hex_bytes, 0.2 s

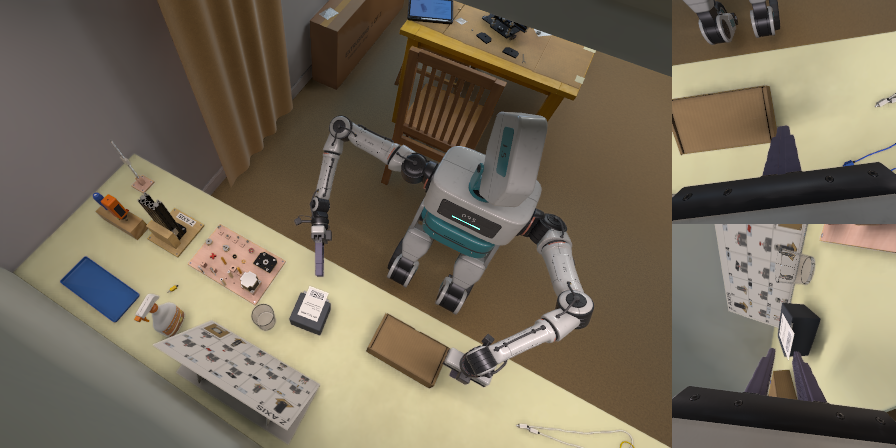R -44 1407 533, 0 26 -97, 9 96 26, 33. L 394 1357 176, 0 100 1, 87 1 -50, 0. Base. Camera 2233, 1 89 46, 100 -1 0

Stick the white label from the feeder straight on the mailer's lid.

8398358D4800800800BEC800800800800800800FFF800800800
